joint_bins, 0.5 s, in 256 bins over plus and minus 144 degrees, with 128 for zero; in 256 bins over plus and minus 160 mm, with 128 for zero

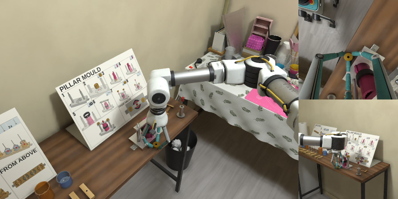R joints 78 64 -85 92 -97 82 -135, 523 -339 15, 0 0 -100, 96 -29 0, 27, tips 0 -20 200, 17 10 200, -17 10 200. Torso joints 339. Base. Camera 279 223 798, 34 -68 -65, -90 -45 0

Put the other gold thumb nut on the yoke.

129 128 127 128 129 128 128 12 128 142 123 115 119 122 141 120 121 128 128 128 128
